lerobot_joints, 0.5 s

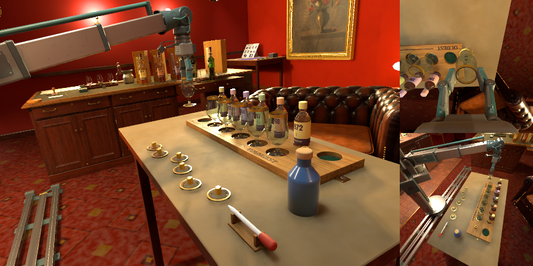R joints 37 100 216 212 0 -100 16, 749 -524 196, 0 0 -100, 80 60 1, 45. Torso joints 575. Base. Camera -310 -791 309, 93 21 -31, 19 -98 -9
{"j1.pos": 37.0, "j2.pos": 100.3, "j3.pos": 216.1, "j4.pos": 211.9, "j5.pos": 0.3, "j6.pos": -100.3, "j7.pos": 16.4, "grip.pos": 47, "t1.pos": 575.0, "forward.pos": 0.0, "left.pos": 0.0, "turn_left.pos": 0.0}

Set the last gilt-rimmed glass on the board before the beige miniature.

{"j1.pos": 41.9, "j2.pos": 97.6, "j3.pos": 217.6, "j4.pos": 213.6, "j5.pos": 0.1, "j6.pos": -97.6, "j7.pos": 11.4, "grip.pos": 38, "t1.pos": 575.1, "forward.pos": 0.1, "left.pos": 0.1, "turn_left.pos": 0.0}
